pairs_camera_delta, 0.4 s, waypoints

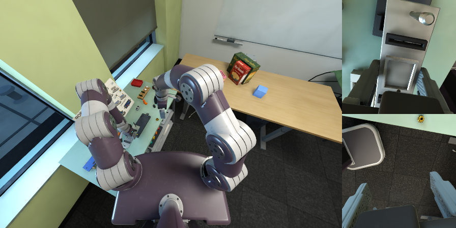R -46 -26 718, 0 54 84, 5 -84 54, 94. L -308 166 869, 0 54 84, 95 27 -17, 60. Base. Head 0 58. Camera 911, 0 -53 -85

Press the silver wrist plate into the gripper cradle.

R: position x=+0 y=+0 z=+0 | L: position x=+32 y=-74 z=+76 rotation rx=+0.5 ry=+2.0 rz=+2.9 grip=-10 | base forward=+0 left=+0 turn_left=+0.0
